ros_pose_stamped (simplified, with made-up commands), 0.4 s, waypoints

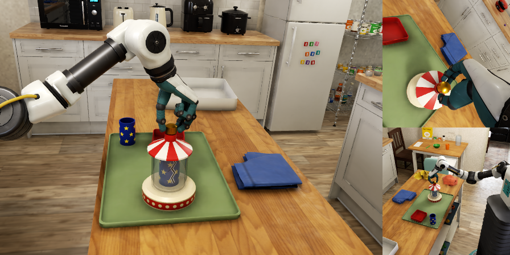R 520 -485 206, -17 2 -98, 98 -13 -17, 29, tips 14 25 124, 24 69 126, 7 69 125, -10 41 60, -22 40 54. Base. Camera 82 -1068 535, 59 69 -41, 77 -63 6
pose: {position: {x: 0.5201, y: -0.4854, z: 0.2061}, orientation: {x: -0.749, y: -0.657, z: 0.058, w: 0.064}}
gripper: {position: 0.0288}
thumb: {thumb_x: 0.0145, thumb_y: 0.0249, thumb_z: 0.1243}
index: {index_x: 0.0239, index_y: 0.0688, index_z: 0.1255}
middle: {middle_x: 0.0066, middle_y: 0.0686, middle_z: 0.1246}
ring: {ring_x: -0.0099, ring_y: 0.0407, ring_z: 0.0596}
little: {little_x: -0.0215, little_y: 0.0398, little_z: 0.0537}
base: {forward: 0.0000, left: 0.0000, turn_left: 0.000}

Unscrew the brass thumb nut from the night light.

pose: {position: {x: 0.5201, y: -0.4858, z: 0.2058}, orientation: {x: -0.968, y: -0.235, z: 0.020, w: 0.085}}
gripper: {position: 0.0296}
thumb: {thumb_x: 0.0150, thumb_y: 0.0241, thumb_z: 0.1244}
index: {index_x: 0.0238, index_y: 0.0686, index_z: 0.1255}
middle: {middle_x: 0.0066, middle_y: 0.0691, middle_z: 0.1251}
ring: {ring_x: -0.0100, ring_y: 0.0407, ring_z: 0.0627}
little: {little_x: -0.0211, little_y: 0.0388, little_z: 0.0585}
base: {forward: -0.0001, left: 0.0005, turn_left: 0.000}
